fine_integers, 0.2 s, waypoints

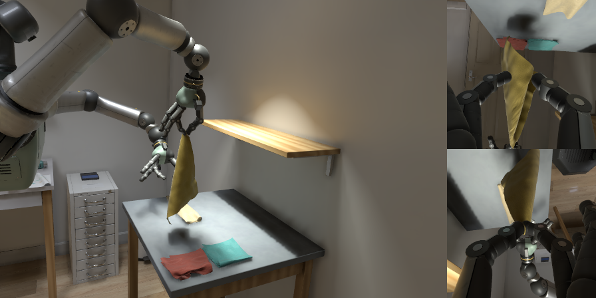R 554 -58 382, -1 24 -97, -100 0 1, 0, tips 0 -5 143, 23 78 145, 0 6 147, -23 78 145. L 552 132 166, 1 -85 -53, 100 2 -1, 26, tips 0 23 145, 23 -101 131, 0 -21 146, -23 -103 129. Base. Camera 227 -1034 560, 42 88 -22, 91 -41 7
55449,-5842,38195,-20982,20934,2603,0,0,-479,14345,2303,7794,14502,0,635,14699,-2303,7789,14503,55186,13227,16605,15919,16237,-8878,2562,0,2260,14491,2303,-10115,13054,0,-2073,14641,-2303,-10282,12902,0,0,0

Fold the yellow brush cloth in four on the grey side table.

55457,-5841,38195,-20988,20935,2603,0,0,1771,12968,2303,7868,14524,0,-3080,12046,-2303,7855,14517,55176,13230,16610,15919,16237,-8878,2559,0,2326,14482,2303,-10266,12919,0,-2118,14638,-2303,-10287,12924,-11,5,5
